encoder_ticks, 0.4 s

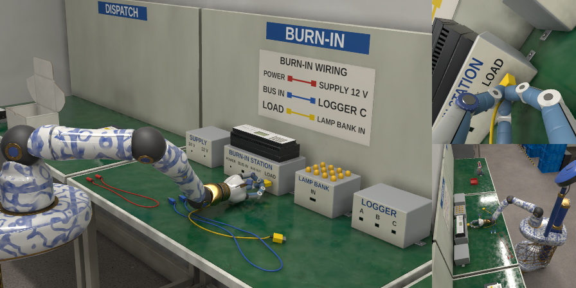R joints 26 83 42 85 -37 -49 153, 781 121 846, 92 38 -7, -5 -6 -100, 0, tips 0 -4 147, 6 4 142, -10 7 147. Torso joints 518. Base. Camera 128 -1620 1572, 26 92 -30, 96 -28 0
2340,2998,2524,3011,1625,1493,3791,0,0,-4,147,6,4,142,-10,7,147,518,0,0,2048

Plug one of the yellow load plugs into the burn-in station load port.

2317,3013,2529,2957,1625,1516,3801,6,0,14,136,-3,-1,136,13,-7,132,518,0,0,2048
